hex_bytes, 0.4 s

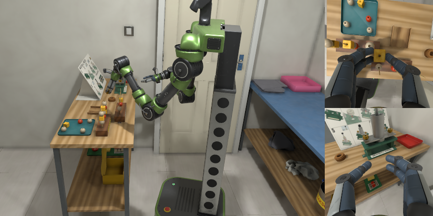R -117 783 2202, -88 34 32, 34 0 94, 32, tips 0 -26 146, 12 24 147, -12 24 147. L -320 686 1715, -41 91 -2, -5 0 100, 22, tips 0 21 145, 12 -19 146, -12 -18 147. Base. Camera 904, 2 42 91, 100 -4 0

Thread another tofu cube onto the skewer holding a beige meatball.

800800800800800800BEA80080080080080080080080080079D82E8018037E6800EFC800800800800800800800800800800800800
